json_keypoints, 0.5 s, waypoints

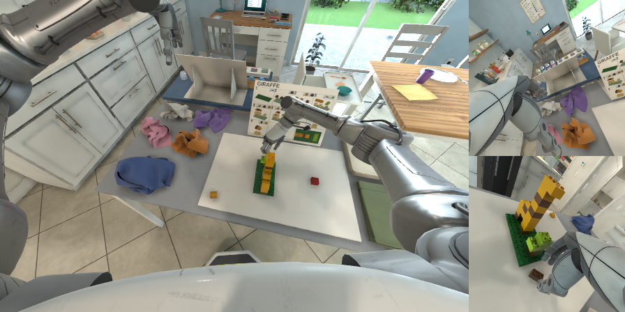R 641 -226 63, -1 1 -100, -45 89 1, 40, tips 14 23 134, 26 78 135, 7 79 135, -11 44 71. L 689 141 515, 0 0 -100, -100 0 0, 104, tips 9 10 133, 25 -112 135, 6 -113 135, -11 -113 131. Base. Camera 132 -4 725, 59 -4 -81, -6 -100 0
{"right": {"points": [642.0, -227.2, 183.1, 654.7, -252.9, 62.9, 628.0, -199.7, 63.4], "thumb": [14.0, 22.9, 134.2], "index": [25.7, 78.5, 135.2], "middle": [6.6, 78.8, 134.9], "ring": [-10.7, 43.6, 71.3]}, "left": {"points": [688.8, 140.6, 634.7, 626.7, 140.8, 514.8, 750.4, 140.9, 514.6], "thumb": [8.8, 10.0, 133.1], "index": [24.9, -112.5, 134.8], "middle": [6.5, -112.6, 135.3], "ring": [-11.3, -113.3, 131.3]}, "base": [0.0, 0.0, 0.000]}

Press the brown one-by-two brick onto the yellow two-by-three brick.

{"right": {"points": [641.5, -226.7, 171.6, 655.3, -253.7, 51.8, 628.3, -200.8, 51.5], "thumb": [13.8, 22.6, 134.1], "index": [25.7, 78.4, 135.2], "middle": [6.6, 79.0, 134.9], "ring": [-10.7, 43.7, 70.8]}, "left": {"points": [688.2, 140.5, 635.1, 626.1, 140.6, 515.2, 749.8, 140.6, 515.0]}, "base": [0.0, 0.1, 0.000]}
